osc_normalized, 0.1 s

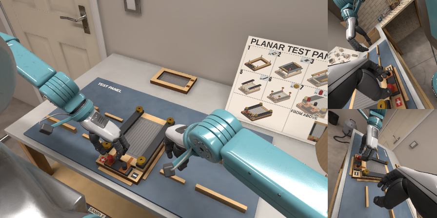R 382 -182 136, 1 0 -100, 65 76 0, 26, tips 15 26 124, 24 67 126, 7 67 125. L 349 9 83, 0 0 -100, -26 97 0, 30, tips 15 -24 124, 24 -69 125, 6 -69 126. Base. Camera 64 -313 614, 66 35 -67, 47 -88 0

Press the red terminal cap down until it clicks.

[0.000, 0.000, 0.000, 0.000, 0.000, 0.000, 0.46, 0.000, 0.000, 0.000, 0.000, 0.000, 0.000, 0.000, 0.000, 0.000, 0.000, 0.000, 0.000, 0.000, 0.000, 0.000, 0.38, 0.000, 0.000, 0.000, 0.000, 0.000, 0.000, 0.000, 0.000, 0.000, 0.000, 0.000, 0.000]
